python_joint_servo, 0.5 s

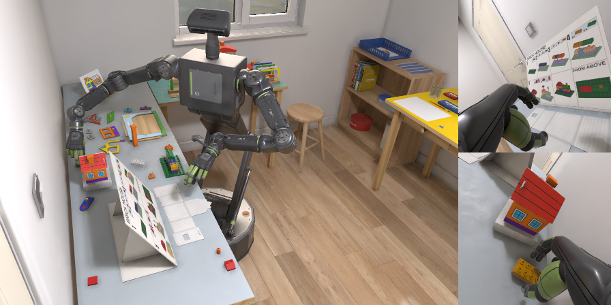R joints -2 68 -5 82 95 -51 -46, 425 -499 38, 0 0 -100, 88 48 0, 50, tips 15 14 124, 24 79 125, 7 79 125, -10 40 66, -21 39 59. L joints 59 43 -102 127 -22 -81 109, 456 96 113, 55 -16 -82, -83 -5 -55, 54, tips 15 -12 124, 23 -81 126, 7 -81 125, -10 -40 66, -21 -39 59. Torso joints 395. Base. Camera 1564 674 1109, -78 -29 -56, -37 93 3
right.servo_j([-0.039, 1.184, -0.085, 1.425, 1.655, -0.894, -0.802])
right.gripper.move(0.050)
right.move_thumb(0.015, 0.014, 0.124)
right.move_index(0.024, 0.079, 0.125)
right.move_middle(0.007, 0.079, 0.125)
right.move_ring(-0.010, 0.040, 0.066)
right.move_little(-0.021, 0.039, 0.059)
left.servo_j([1.026, 0.757, -1.786, 2.214, -0.381, -1.412, 1.904])
left.gripper.move(0.054)
left.move_thumb(0.015, -0.012, 0.124)
left.move_index(0.023, -0.081, 0.126)
left.move_middle(0.007, -0.081, 0.125)
left.move_ring(-0.010, -0.040, 0.066)
left.move_little(-0.021, -0.039, 0.059)
torso.move(0.395)
base.move(0.000, 0.000, 0.000)

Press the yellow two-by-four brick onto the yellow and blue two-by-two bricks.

right.servo_j([-0.005, 1.141, -0.118, 1.380, 1.627, -0.886, -0.835])
right.gripper.move(0.035)
right.move_thumb(0.015, 0.022, 0.124)
right.move_index(0.024, 0.070, 0.125)
right.move_middle(0.007, 0.071, 0.125)
right.move_ring(-0.010, 0.040, 0.067)
left.move_thumb(0.016, -0.012, 0.124)
left.move_index(0.023, -0.082, 0.125)
left.move_middle(0.007, -0.082, 0.125)
